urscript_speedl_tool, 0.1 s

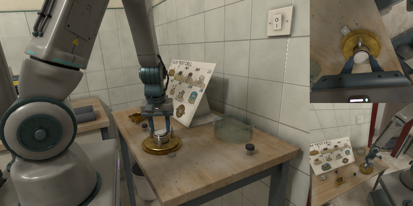R -8 308 662, 3 98 21, -99 0 14, 47. Base. Camera 372, -3 30 96, 100 9 0

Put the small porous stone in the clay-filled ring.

speedl(in_tool([0.001, 0.000, 0.011, 0.00, 0.00, 0.00]), a=5)
rq_move(162)
set_base([0.000, 0.000, 0.00])
